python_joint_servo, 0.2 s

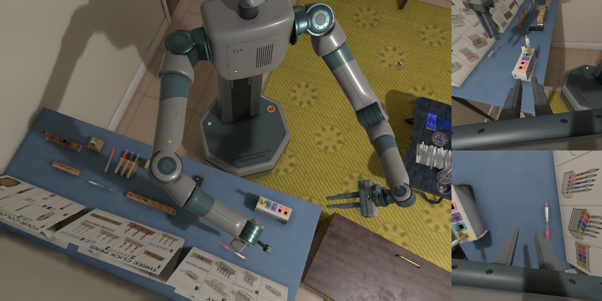R joints 90 23 -110 71 -84 74 15, 712 -188 118, -4 -3 -100, 52 -85 0, 34. L joints 49 26 -25 65 94 -102 99, 667 160 177, -21 -79 -58, -97 26 0, 20. Torso joints 764. Base. Camera 847 -242 1552, -33 4 -94, 23 97 -4
right.servo_j([1.562, 0.405, -1.912, 1.240, -1.460, 1.297, 0.267])
right.gripper.move(0.034)
left.servo_j([0.856, 0.448, -0.443, 1.130, 1.637, -1.786, 1.726])
left.gripper.move(0.020)
torso.move(0.764)
base.move(0.000, 0.000, 0.000)

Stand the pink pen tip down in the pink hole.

right.servo_j([1.486, 0.288, -1.937, 0.905, -1.434, 1.402, -0.139])
left.servo_j([0.856, 0.448, -0.443, 1.129, 1.638, -1.787, 1.726])
